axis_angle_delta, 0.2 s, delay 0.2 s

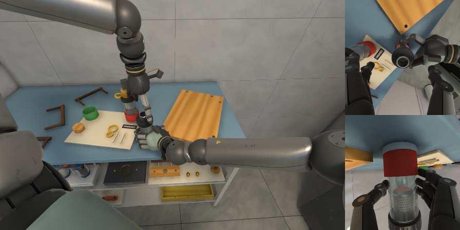R 451 359 876, 35 84 -41, -92 38 0, 54, tips 0 -37 144, 23 39 146, 0 35 147, -23 33 146. L 453 361 1011, 0 0 -100, -51 -86 0, 123, tips 0 69 147, 23 -93 137, 0 -72 147, -23 -93 137. Base. Camera 127 44 1384, 64 36 -68, 49 -87 0

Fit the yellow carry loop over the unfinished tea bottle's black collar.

right position: 0.0 0.0 0.0; rotation: 0.82 -0.57 -0.02 0.1; gripper: 4.0; thumb: 0.0 3.2 -0.9; index: 0.0 -1.5 -0.2; middle: 0.0 -2.1 -0.5; ring: 0.0 -2.0 -0.5
left position: 0.0 -0.1 0.2; rotation: -0.10 0.11 0.99 0.5; gripper: 12.6; thumb: 0.0 0.4 -0.1; index: 0.0 -0.9 -0.8; middle: 0.0 -0.1 0.0; ring: 0.0 -1.0 -0.8
base: 0.0 0.0 0.0
